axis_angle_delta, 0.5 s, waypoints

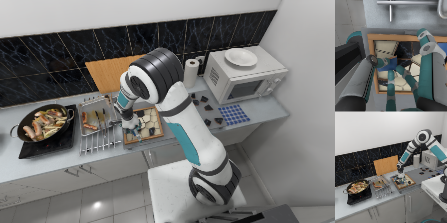R 471 277 123, 0 0 -100, 61 -79 0, 23, tips 0 -19 146, 90 -29 145, 13 16 147, -12 16 147, -89 -29 145. Base. Camera 13 171 898, 57 -14 -81, -24 -97 0

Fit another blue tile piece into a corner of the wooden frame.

position: -0.6 3.8 -1.2; rotation: 0.02 0.00 -1.00 22.8; gripper: 0.8; thumb: 0.0 0.7 -0.3; index: 0.1 0.0 0.0; middle: -0.4 -0.5 -0.3; ring: 0.5 -0.6 -0.4; little: -0.1 0.0 0.0
base: 0.0 0.0 0.0
